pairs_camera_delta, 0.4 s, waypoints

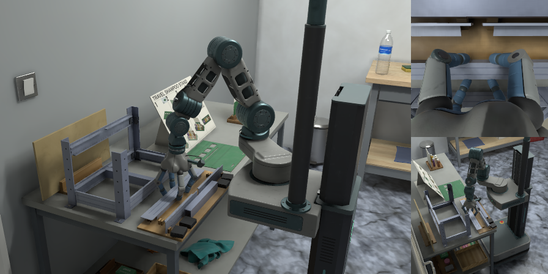R -109 196 1541, -5 92 39, -94 9 -33, 62, tips 0 -40 157, 41 0 157, 0 41 157, -41 0 157. Base. Camera 791, 1 -93 -38

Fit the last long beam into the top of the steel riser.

position x=+0 y=-22 z=-9 rotation rx=+0.2 ry=+0.0 rz=+0.0 grip=-15 thumb thumb_x=+0 thumb_y=+19 thumb_z=-7 index index_x=-29 index_y=+0 index_z=-11 middle middle_x=+0 middle_y=-29 middle_z=-11 ring ring_x=+29 ring_y=+0 ring_z=-11 | base forward=+0 left=+0 turn_left=+0.0
